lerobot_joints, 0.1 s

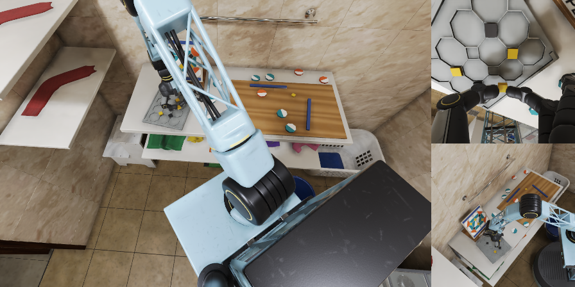R joints -8 43 -13 108 9 38 85, 652 -36 43, -15 -4 -99, -8 -100 6, 12, tips 0 -20 158, 30 118 163, 0 15 160, -30 117 163. Torso joints 540. Camera -5 168 853, 40 -26 -88, -55 -84 0
{"j1.pos": -7.6, "j2.pos": 43.4, "j3.pos": -12.5, "j4.pos": 108.1, "j5.pos": 9.4, "j6.pos": 38.0, "j7.pos": 84.8, "grip.pos": 8, "thumb_x.pos": 0.0, "thumb_y.pos": -19.6, "thumb_z.pos": 157.8, "index_x.pos": 30.3, "index_y.pos": 117.9, "index_z.pos": 162.5, "middle_x.pos": 0.0, "middle_y.pos": 15.3, "middle_z.pos": 160.2, "ring_x.pos": -30.3, "ring_y.pos": 117.4, "ring_z.pos": 162.8, "t1.pos": 540.3}

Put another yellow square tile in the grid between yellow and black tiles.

{"j1.pos": -8.4, "j2.pos": 45.3, "j3.pos": -11.9, "j4.pos": 105.0, "j5.pos": 9.2, "j6.pos": 38.3, "j7.pos": 84.1, "grip.pos": 5, "thumb_x.pos": 0.0, "thumb_y.pos": -18.3, "thumb_z.pos": 156.9, "index_x.pos": 30.3, "index_y.pos": 118.0, "index_z.pos": 162.4, "middle_x.pos": 0.0, "middle_y.pos": 12.5, "middle_z.pos": 158.5, "ring_x.pos": -30.3, "ring_y.pos": 116.9, "ring_z.pos": 162.6, "t1.pos": 539.7}
